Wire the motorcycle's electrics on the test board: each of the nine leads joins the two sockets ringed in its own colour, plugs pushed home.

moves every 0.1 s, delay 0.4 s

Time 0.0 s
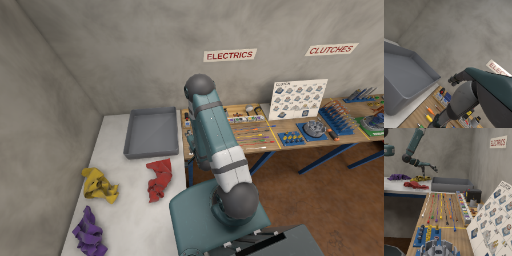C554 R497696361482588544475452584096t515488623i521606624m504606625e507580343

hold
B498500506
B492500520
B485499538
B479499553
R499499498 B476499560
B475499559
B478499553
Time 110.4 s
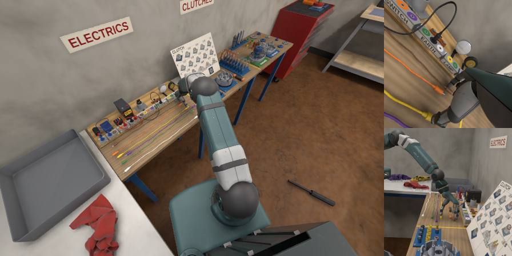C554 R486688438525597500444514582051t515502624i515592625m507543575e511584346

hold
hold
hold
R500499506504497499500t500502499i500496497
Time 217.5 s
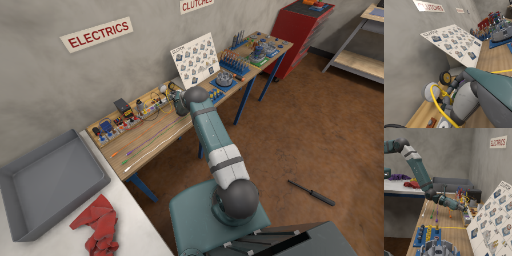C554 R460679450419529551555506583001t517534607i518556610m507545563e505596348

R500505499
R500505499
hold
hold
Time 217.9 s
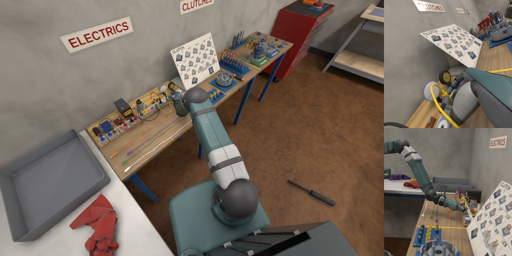C554 R460680451419529551555506583001t518534607i518556610m507545563e505597348

R500500500500500500500
hold
hold
hold
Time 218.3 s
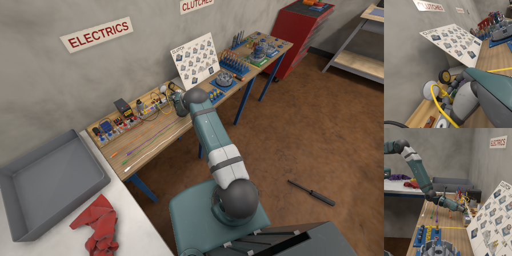C554 R460681450419529551555506583001t518534607i518556610m507545563e505597348

Rt503523486i505478483
Rt502519489i504482487m500500501
Rt501508496i502494494m500499506
Rt500498499i499505497m500498508
Rt500496500i499507498m500500506
Rt500495500i499508499m500500506
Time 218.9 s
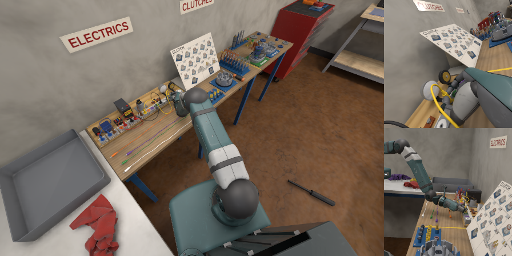C554 R460681450419529551555506583001t518534607i518556610m507545563e505597348

Ri499505500m500500502
Rt500499500i500501500m500500502
Rm500500502
R499497500
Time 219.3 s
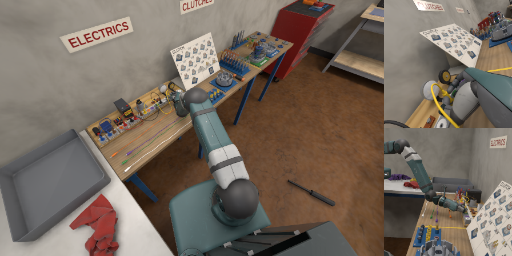C554 R460681450419529551555506583005t518532606i518561607m507543570e505597348

R498495500500500499500
R497492500500497491500
R497490501500494481500
R498492501500491473500
R500497500499489469500
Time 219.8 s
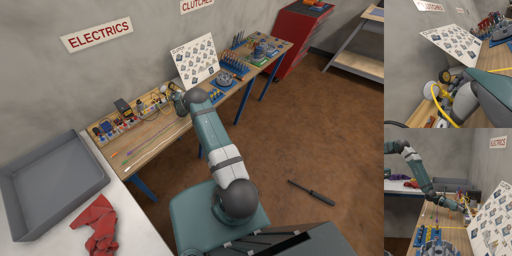C554 R460680450419529551555506583008t518530606i518563608m507543574e505597348

R500499500499488469500
R500499501499486469500
R499499501499484469500
R499499500499483470500
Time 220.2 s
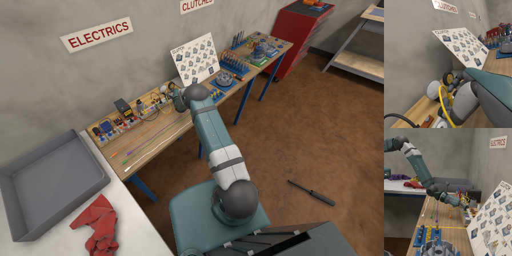C554 R459678451425549545548493587008t518530606i518563608m507543574e505591346

R499500500498482471500
R499500501498481472500
R499500501498482475500
R500500500498483479500
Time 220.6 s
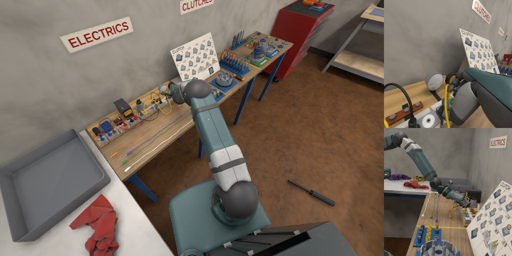C554 R460679450448580530521478595008t518530606i518563608m507543574e506586345

R500500500499486483500
R499499500499489488500
R499500500499493493500
hold
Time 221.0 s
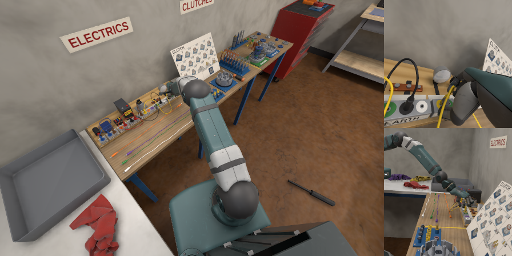C554 R461680450478596517485479597008t518530606i518563608m507543574e505587345

R500500500
hold
hold
hold
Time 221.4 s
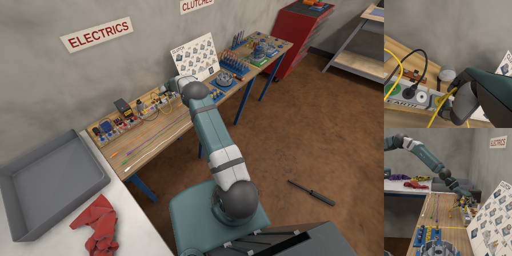C554 R461680450495599513466486593008t518530606i518563608m507543574e504588345

Rt500505500i500495500
R501499501500500500500
hold
Ri501495500
Rt500497500i501495500
hold
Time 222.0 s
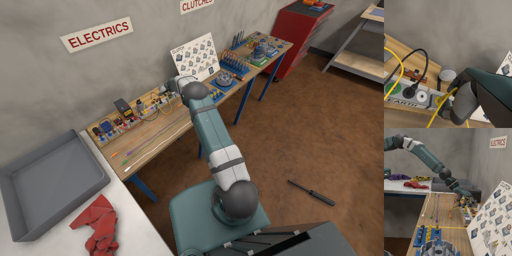C554 R461680450495599513466486593005t518532606i518561608m507543574e504589345

Rt500504497i500496497m500500499
Rt502517491i503488491m500500497
Rt504526483i505480484
Rt504527481i506477481m500500497
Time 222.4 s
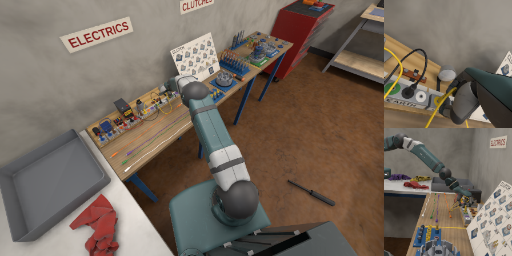C554 R461679450495599513466486593001t518533607i519556608m507543574e504589345

Rt504529480i506475479m500500497
Rt503526483i506477482m500500497
Rt503522486i505479485m500500497
R500501500t502518488i504482487m500500497
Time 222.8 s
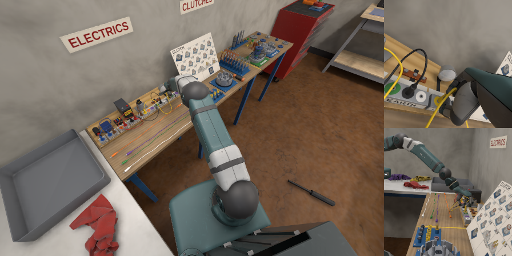C554 R461679450495599513466486593000t518534606i519556608m507543572e504589345

R500501499t502519488i504481486m500500497
R500503499t503522485i505479483m500500497
R501506500t503524483i506477481m500500497
R501509500t504527480i506475478
